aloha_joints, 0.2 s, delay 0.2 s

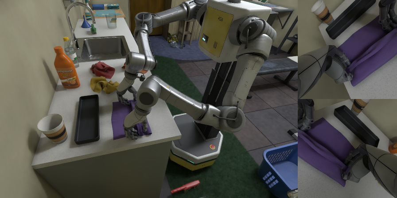R joints 82 14 -87 82 65 -73 86, 631 131 937, -34 -3 -94, 94 5 -34, 27, tips 15 29 134, 25 72 135, 7 73 135, -11 73 131. L joints 31 38 -18 101 42 -99 24, 632 340 938, -34 4 -94, -93 10 34, 28, tips 15 -29 134, 25 -72 135, 7 -73 135, -11 -73 131. Torso joints 792. Base. Camera 727 755 1505, -23 -72 -66, -96 28 3
[0.540, 0.666, -0.312, 1.757, 0.725, -1.722, 0.421, 0.27, 0.015, -0.029, 0.134, 0.025, -0.072, 0.135, 0.007, -0.073, 0.135, -0.011, -0.073, 0.131, 1.429, 0.245, -1.520, 1.424, 1.136, -1.277, 1.497, 0.26, 0.015, 0.029, 0.134, 0.025, 0.072, 0.135, 0.007, 0.073, 0.135, -0.011, 0.073, 0.131, 0.792, 0.000, 0.000, 0.000]

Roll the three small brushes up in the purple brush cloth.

[0.535, 0.666, -0.310, 1.761, 0.722, -1.714, 0.421, 0.34, 0.014, -0.025, 0.134, 0.025, -0.080, 0.135, 0.007, -0.078, 0.135, -0.011, -0.078, 0.131, 1.428, 0.247, -1.525, 1.430, 1.125, -1.276, 1.504, 0.36, 0.014, 0.024, 0.134, 0.025, 0.083, 0.136, 0.006, 0.079, 0.136, -0.011, 0.078, 0.131, 0.792, 0.000, 0.000, 0.000]
